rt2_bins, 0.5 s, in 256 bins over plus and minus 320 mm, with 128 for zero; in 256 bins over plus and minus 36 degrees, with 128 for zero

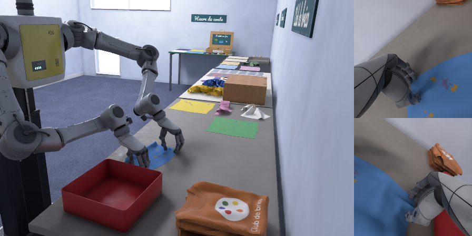R 582 -58 16, 1 0 -100, 97 -25 1, 31, tips 15 26 134, 25 73 135, 6 72 135, -11 74 131. L 638 163 16, 0 0 -100, -100 -1 0, 33, tips 15 -26 134, 25 -75 135, 6 -74 135, -11 -75 131. Base. Camera 1042 -971 586, -30 90 -33, 95 33 3

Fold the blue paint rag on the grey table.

0 126 129 128 128 128 128 216 128 130 128 128 125 128 128 125 128 128 125 128 125 128 128 128 128 128 204 128 126 128 128 130 128 128 130 128 128 131 128 128 128 128
